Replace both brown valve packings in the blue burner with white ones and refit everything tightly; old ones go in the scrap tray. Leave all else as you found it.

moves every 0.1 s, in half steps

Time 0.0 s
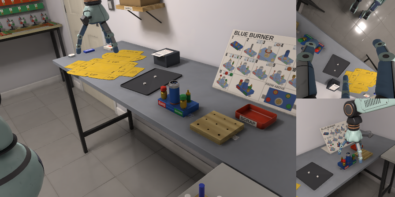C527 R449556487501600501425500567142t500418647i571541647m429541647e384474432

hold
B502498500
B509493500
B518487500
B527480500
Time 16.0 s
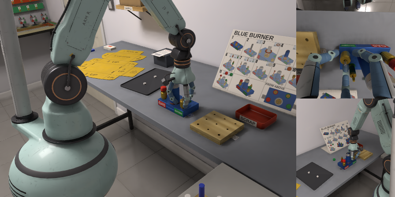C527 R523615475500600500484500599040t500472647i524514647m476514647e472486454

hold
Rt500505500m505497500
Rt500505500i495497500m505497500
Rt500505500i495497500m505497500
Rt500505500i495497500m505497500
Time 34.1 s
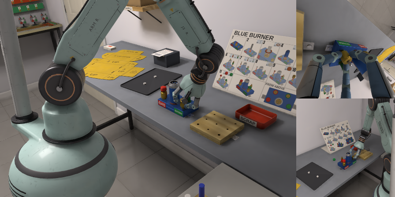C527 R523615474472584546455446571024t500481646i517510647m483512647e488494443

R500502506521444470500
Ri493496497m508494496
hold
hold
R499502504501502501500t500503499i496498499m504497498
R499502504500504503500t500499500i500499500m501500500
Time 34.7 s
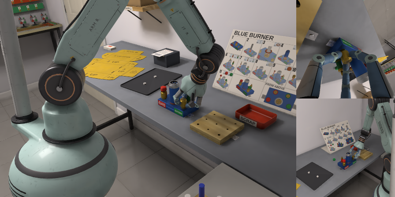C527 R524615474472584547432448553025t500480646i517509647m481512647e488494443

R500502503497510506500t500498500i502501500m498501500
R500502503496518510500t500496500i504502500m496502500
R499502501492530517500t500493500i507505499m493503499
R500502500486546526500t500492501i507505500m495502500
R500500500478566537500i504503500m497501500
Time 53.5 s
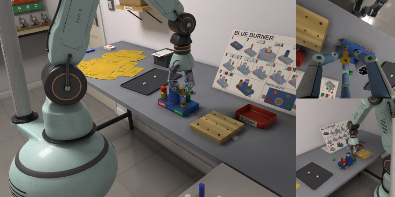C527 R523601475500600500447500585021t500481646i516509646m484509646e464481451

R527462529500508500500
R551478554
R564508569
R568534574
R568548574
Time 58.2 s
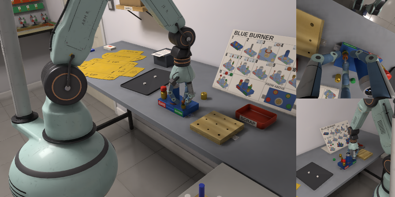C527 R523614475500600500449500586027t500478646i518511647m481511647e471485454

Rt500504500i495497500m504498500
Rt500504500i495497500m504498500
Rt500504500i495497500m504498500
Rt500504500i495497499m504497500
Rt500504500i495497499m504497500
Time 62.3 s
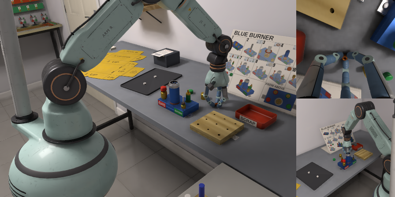C527 R558626485500600500449500586013t500484646i511506646m488507646e496508461

Rt500493501i508505501m493504501
Rt500493501i508505501m494504501
Ri506504501m495503501
R500494500t500496501m496503501
R500478500t500501500i499500500m501500500
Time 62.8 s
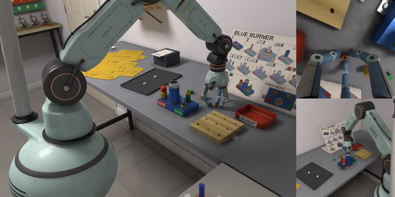C527 R558625485500600500449500586030t500477646i520511646m481511646e496508461

R489456497t500505499i493496498m506496498
R467440491
R443438484t500501500i499499500m501499500
R426444479t500499501m497502502
R419452478i503502502
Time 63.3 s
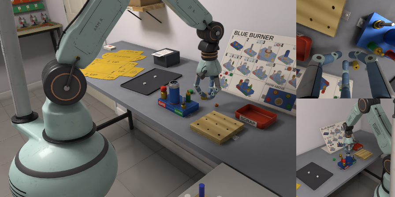C527 R547611482501600500449500586021t500480646i516509646m484509646e484494457

R417454476
R416458475
R413466475
R430490480
R457524487
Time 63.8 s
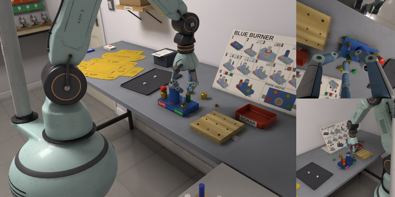C527 R525602476501600500449500586025t500479647i517510647m482510647e466482451

R483548495
R496554499
R497548500
R497536500
R500522500
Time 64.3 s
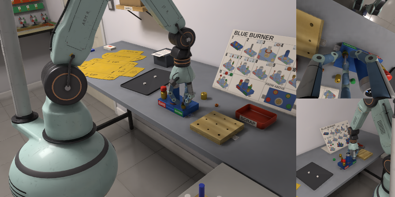C527 R523615475500600500449500586025t500479647i517510647m482510647e472485454

hold
hold
hold
R501502501t500505500i495497500m505497500
hold
Rt500505500i495497500m505497500
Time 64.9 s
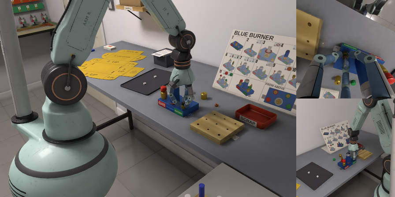C527 R523616475500600500449500586018t500483647i514509647m485509647e473486455

Rt500505500i495497500m505497500
Rt500505500i495497500m505497500
Rt500501500i497498500m505497500
Rt500503498i495497497m504497497
Rt500506496i491495494m508495494
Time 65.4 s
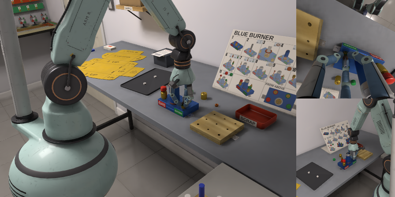C527 R523616475500600500449500586011t500486647i511507648m489506648e473486454

Rt500510495i488493492m512493492
hold
Rm511494494
Ri490494494
hold
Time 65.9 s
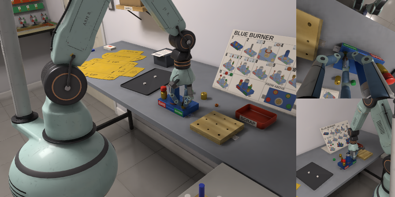C527 R523616475500600500449500586009t500487646i510506646m490506647e473486455

hold
R500498500
hold
hold
hold
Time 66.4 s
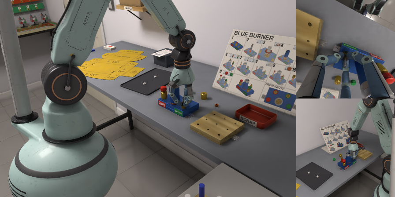C527 R523616475500600500449500586009t500487646i510506646m490506647e473486454

hold
Ri489495494m511492493
R500498500
hold
hold
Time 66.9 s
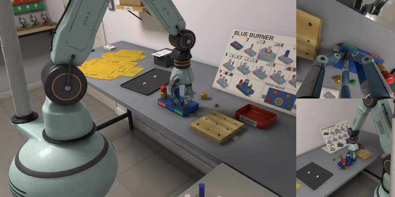C527 R523616475500600500449500586009t500487646i510506646m489506647e472486454

hold
hold
hold
R500498500
hold
hold
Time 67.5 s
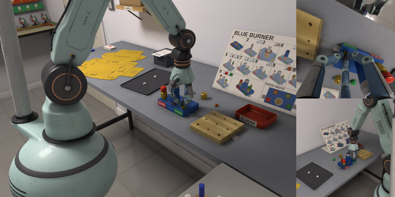C527 R523615475500600500449500586009t500487646i510506646m489506647e472486454

hold
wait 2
R500498500
Ri490494495
hold
hold
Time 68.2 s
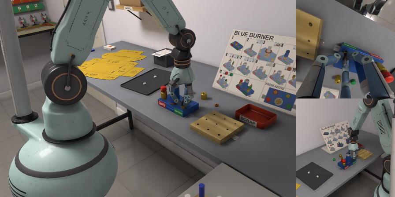C527 R523615475500600500449500586009t500487646i510506647m490506646e472486454

hold
hold
R500498500
hold
hold
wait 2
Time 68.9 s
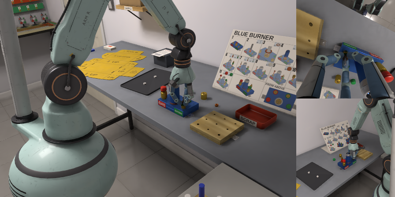C527 R523615475500600500449500586009t500487646i510506647m490506646e472485454

hold
hold
R500498500
hold
hold
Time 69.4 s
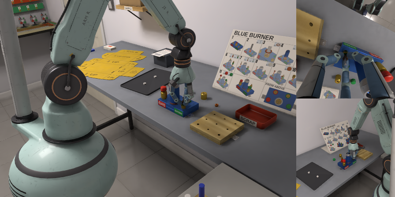C527 R523615475500600500449500586009t500487646i510506647m490506646e472485454

hold
hold
hold
R500498500
hold
hold
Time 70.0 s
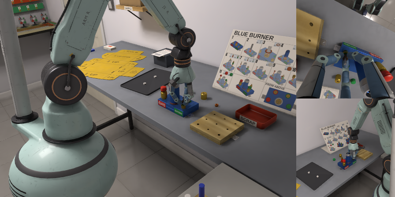C527 R523614475500600500449500586009t500487646i510506647m490506646e472485454

hold
hold
hold
R500498500
hold
Ri490493494
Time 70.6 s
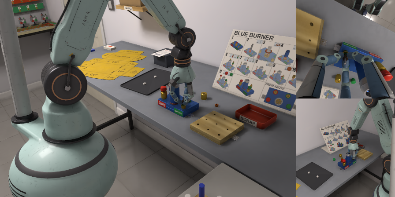C527 R523614475500600500449500586009t500487646i510506647m490506646e472485454

hold
hold
hold
R500498500
hold
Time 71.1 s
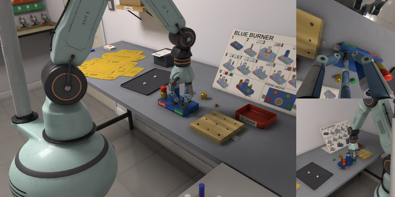C527 R523614475500600500449500586009t500487646i511505647m490506646e472485454

hold
hold
hold
Ri489495494m510493494
R500498500
hold
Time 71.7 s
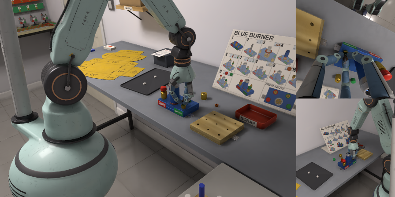C527 R523614475500600500449500586009t500487646i510506647m490506646e471485454

hold
hold
hold
hold
R500498500
hold
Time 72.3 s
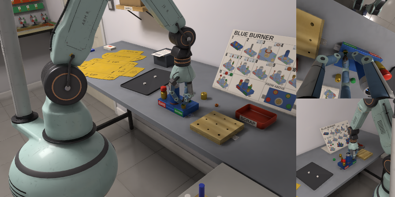C527 R523613475500600500449500586009t500487646i510506647m490506646e471485454

hold
hold
hold
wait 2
R500498500
hold
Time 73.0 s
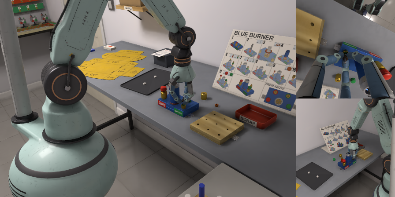C527 R523613475500600500449500586009t500487646i510506647m490506646e471485454

hold
hold
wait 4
R500498500
hold
hold
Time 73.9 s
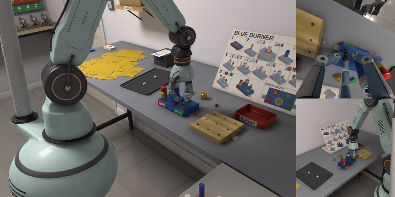C527 R523613475500600500449500586009t500487646i510506647m490506646e471485454

hold
hold
hold
hold
R500498500
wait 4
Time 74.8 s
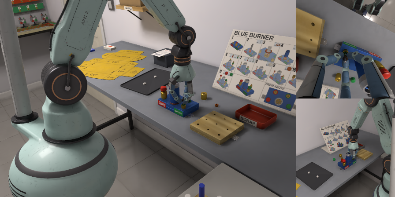C527 R523613475500600500449500586009t500487646i510506647m490506646e471485454

hold
hold
R500498500
hold
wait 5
R500498500
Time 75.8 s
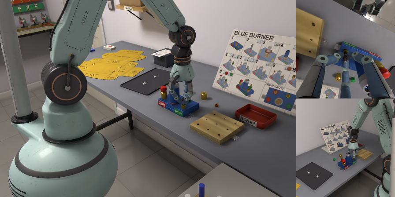C527 R523612475500600500449500586009t500487646i510506647m490506646e471484453

hold
hold
hold
hold
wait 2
R499498499
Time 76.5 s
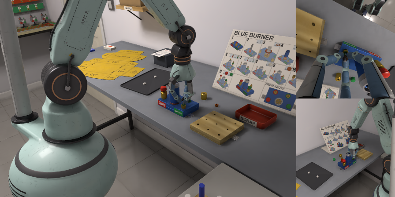C527 R523612475500600500449500586009t500487646i510506647m490506646e470484453

hold
hold
hold
hold
hold
hold
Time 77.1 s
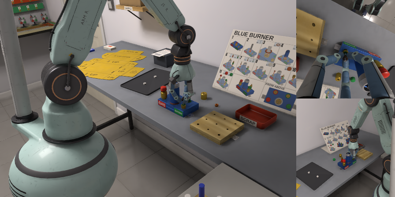C527 R523612475500600500449500586009t500487646i510506647m490506646e470484453

R500498500
hold
hold
hold
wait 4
R500498500
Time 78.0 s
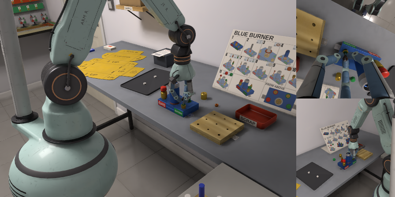C527 R523612475500600500449500586009t500487646i510506647m490506646e470484453

hold
hold
hold
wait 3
R500498500
hold
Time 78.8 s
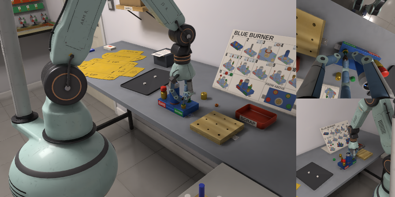C527 R523611475500600500449500586009t500487646i510506647m490506646e470484453

hold
hold
Rt499510495i490494494m509492494
hold
hold
R500498500
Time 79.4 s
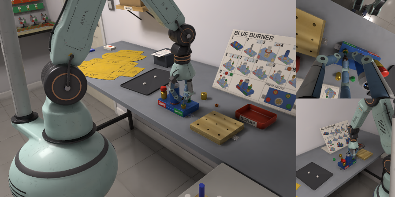C527 R523611475500600500449500586009t500487646i510506646m489505647e470484453

hold
hold
hold
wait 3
Rt499509496m511494494
hold
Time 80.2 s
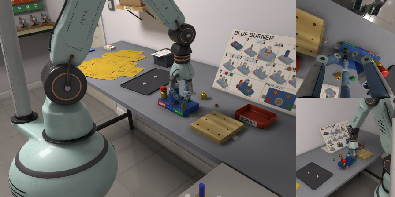C527 R523611475500600500449500586009t500487646i510506646m489505647e470484453

hold
hold
R500498500
hold
hold
hold
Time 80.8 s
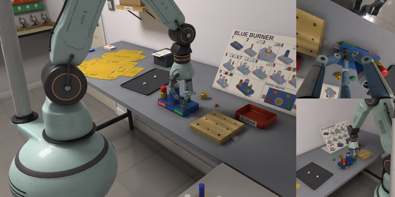C527 R523611475500600500449500586009t500487646i510506646m489506647e469484453

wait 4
R499498501
Rt499510495i491495495m511493494
hold
hold
hold
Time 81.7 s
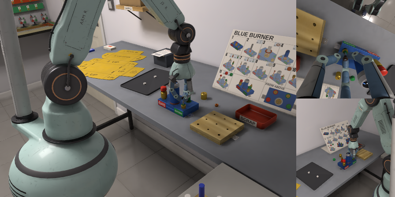C527 R523610475500600500449500586009t500487646i510506646m489506647e469484453

hold
hold
R500498500
hold
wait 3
Rt499509495m512493493
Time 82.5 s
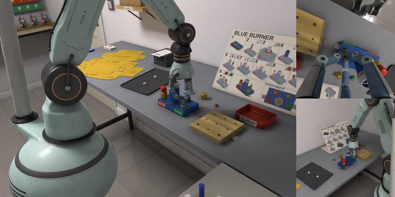C527 R523610475500600500449500586009t500487646i510506646m489506647e469483453

hold
R500498500
hold
hold
Rt499508496
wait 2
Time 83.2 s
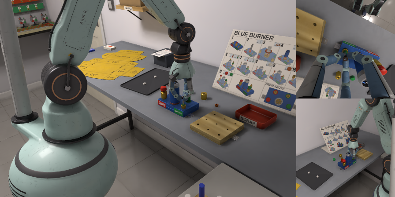C527 R523610475500600500449500586009t500487646i510506647m489506647e469483453

hold
R500498500
hold
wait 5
R500498500
hold
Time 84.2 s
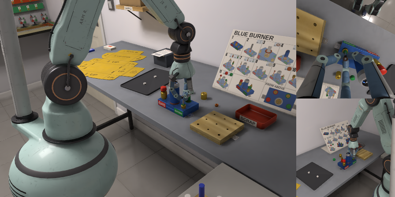C527 R523610475500600500449500586009t500487646i510506647m489506647e469483453

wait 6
R500498500
hold
hold
hold
hold
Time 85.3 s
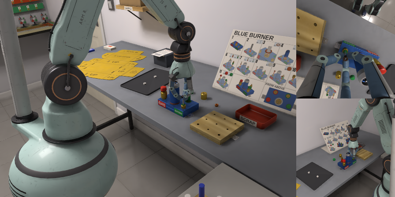C527 R523609475500600500449500586009t500487646i510506647m489506647e468483452

hold
Rt499508497i491496495m512491493
R500498500
hold
hold
Rt499508496i492496496m509493494
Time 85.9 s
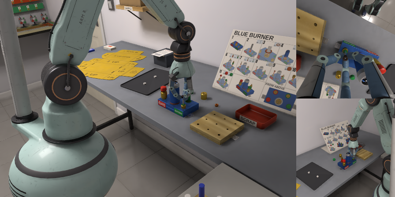C527 R523609475500600500449500586009t500487647i510506646m490506646e468483452

Rt499506497i494497497m507494495
Rt499506497m508494495
Rt499506497
R500498500t499506497m509494495
hold
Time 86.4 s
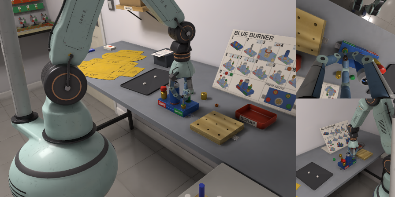C527 R523609475500600500449500586009t500487647i511506647m489506646e468483452

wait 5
R500498500
hold
hold
hold
hold
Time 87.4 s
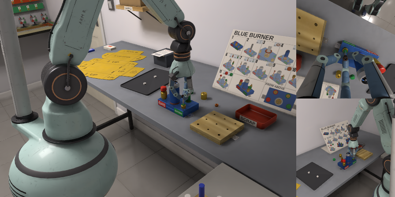C527 R523608475500600500449500586009t500487646i511506647m489506646e468483452

hold
hold
hold
R500498500
hold
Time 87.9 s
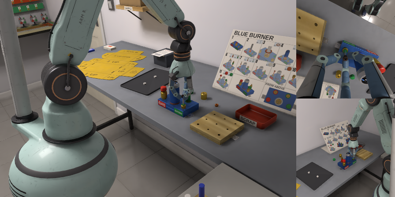C527 R523608475500600500449500586009t500487646i511506647m489506646e468483452

hold
hold
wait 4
R500498500
hold
hold
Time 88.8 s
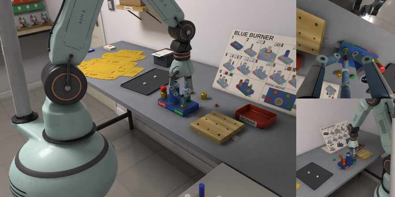C527 R523608475500600500449500586009t500487646i511506647m489506646e468483452

Rt499507497i494496497m508495496
hold
hold
hold
hold
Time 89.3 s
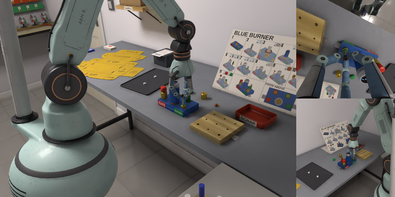C527 R523608475500600500449500586009t500487646i511506647m489506647e468483452

R500498500
hold
hold
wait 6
R500498500
hold
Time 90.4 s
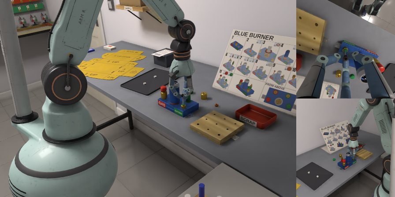C527 R523608475500600500449500586009t500487646i511506647m489506647e467483452

hold
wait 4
R500498500
R500496500
R500496500
R500494500
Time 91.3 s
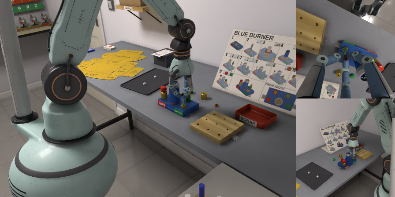C527 R523607475500600500449500586009t500487646i511506647m489506647e467482452

R500494500
R500494500
Rt499507497i493497497m508493495
hold
hold
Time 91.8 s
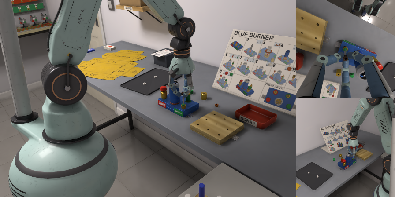C527 R523606475500600500449500586009t500487646i511507647m489506647e466482451

R508478497500502500500
R521462492500504500500
R552470481500510500500
R581488470500516500500
R597504465499518501500
